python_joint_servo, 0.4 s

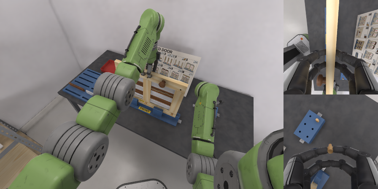R joints 23 -22 63 68 118 126 -71, 431 -426 851, 1 -32 -95, -100 1 -1, 7, tips 16 -12 130, 18 11 130, -18 4 129, -18 -6 129. L joints -31 71 11 29 123 143 -61, 622 -128 1056, 0 0 -100, 81 -58 0, 15, tips 18 15 145, 18 -16 146, -18 -16 146, -18 15 146. Torso joints 693. Base. Head -9 52. Camera 109 -13 1534, 61 -9 -79, -15 -99 0
right.servo_j([0.399, -0.380, 1.106, 1.190, 2.056, 2.204, -1.245])
right.gripper.move(0.007)
right.move_thumb(0.016, -0.012, 0.130)
right.move_index(0.018, 0.011, 0.130)
right.move_middle(-0.018, 0.004, 0.129)
right.move_ring(-0.018, -0.006, 0.129)
left.servo_j([-0.543, 1.232, 0.193, 0.507, 2.154, 2.501, -1.067])
left.gripper.move(0.015)
left.move_thumb(0.018, 0.015, 0.145)
left.move_index(0.018, -0.016, 0.146)
left.move_middle(-0.018, -0.016, 0.146)
left.move_ring(-0.018, 0.015, 0.146)
torso.move(0.693)
base.move(0.000, 0.000, 0.000)
head.move(-0.150, 0.900)

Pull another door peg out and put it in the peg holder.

right.servo_j([0.602, 0.111, 0.869, 0.801, 2.353, 2.189, -1.330])
right.gripper.move(0.000)
right.move_thumb(0.019, 0.007, 0.116)
right.move_index(0.019, -0.017, 0.107)
right.move_middle(-0.018, -0.020, 0.108)
right.move_ring(-0.018, 0.019, 0.108)
left.servo_j([-0.544, 1.231, 0.198, 0.505, 2.147, 2.506, -1.071])
left.gripper.move(0.000)
left.move_thumb(0.018, -0.015, 0.127)
left.move_index(0.018, 0.029, 0.115)
left.move_middle(-0.018, 0.029, 0.114)
left.move_ring(-0.018, -0.027, 0.119)
